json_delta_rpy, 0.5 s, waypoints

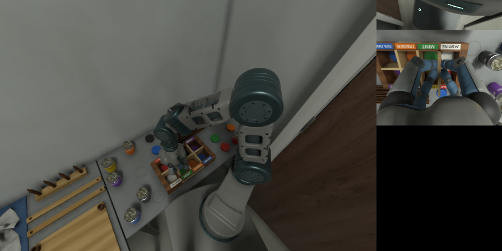R 302 106 114, -9 -3 -100, 44 90 -7, 11, tips 0 -15 157, 15 0 157, 0 15 156, -15 0 156. Base. Camera 13 139 756, 61 -20 -77, -31 -95 0

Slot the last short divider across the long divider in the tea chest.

{"arm": {"position": {"x": -0.1, "y": -0.5, "z": -13.7}, "rotation": {"roll": 1.0, "pitch": -2.4, "yaw": 0.0}, "grip": 0.00, "thumb": {"thumb_x": 0.0, "thumb_y": 12.8, "thumb_z": -6.6}, "index": {"index_x": -19.0, "index_y": -2.0, "index_z": -11.0}, "middle": {"middle_x": 2.0, "middle_y": -15.0, "middle_z": -8.0}, "ring": {"ring_x": 15.0, "ring_y": -2.0, "ring_z": -8.0}}, "base": {"forward": 0.1, "left": 0.0, "turn_left": 0.0}}
